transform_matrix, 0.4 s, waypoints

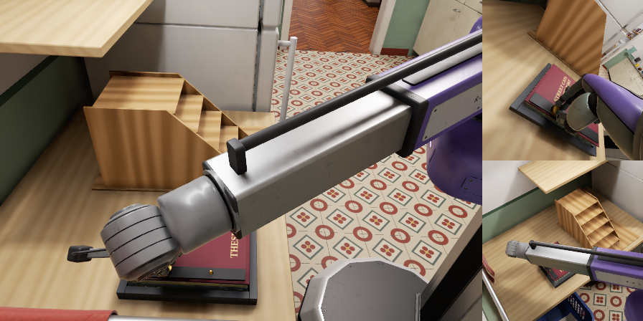R 528 493 67, 1 0 -100, 35 -94 0, 5, tips 13 37 120, 23 56 121, 6 58 121, -8 28 65, -17 31 57. Base. Camera 288 774 576, 29 -73 -62, -92 -40 4
matrix: 0.938 0.347 0.007 0.528 0.347 -0.938 0.005 0.493 0.008 -0.002 -1.000 0.067; gripper: 0.005; thumb: 0.013 0.037 0.120; index: 0.023 0.056 0.121; middle: 0.006 0.058 0.121; ring: -0.008 0.028 0.065; little: -0.017 0.031 0.057
base: 0.000 0.000 0.000

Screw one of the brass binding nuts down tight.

matrix: 0.998 0.059 0.002 0.529 0.059 -0.998 0.001 0.494 0.002 -0.001 -1.000 0.064; gripper: 0.000; thumb: 0.017 0.048 0.115; index: 0.023 0.054 0.120; middle: 0.006 0.052 0.119; ring: -0.008 0.029 0.064
